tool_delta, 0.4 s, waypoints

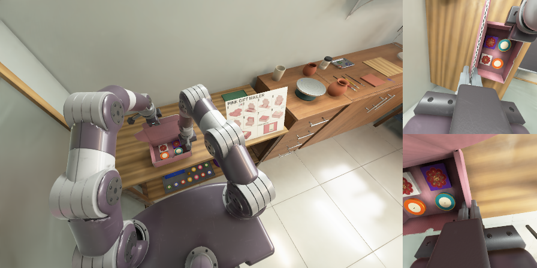R -78 819 460, 0 100 -1, 94 0 34, 8. L -237 633 500, -1 95 31, 33 29 -90, 8. Base. Head -20 56. Camera 1638, 0 83 56, 100 0 0

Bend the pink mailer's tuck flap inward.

R499500503500500500492 L503515503538512506497 B500500500 E500500
